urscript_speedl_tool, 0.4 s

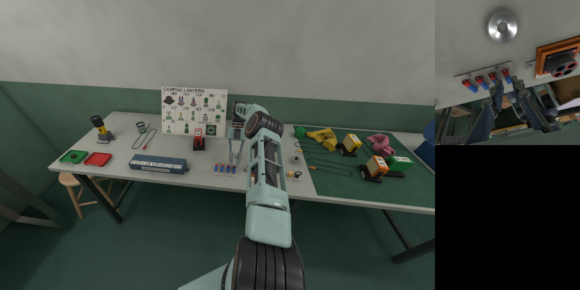R 88 645 588, -8 80 -59, 99 0 -14, 21. Base. Camera 691, 0 66 75, 100 0 0

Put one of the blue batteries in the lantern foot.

speedl(in_tool([0.022, 0.004, 0.027, -0.01, 0.00, -0.01]), a=5)
rq_move(254)
set_base([0.000, 0.000, 0.000])
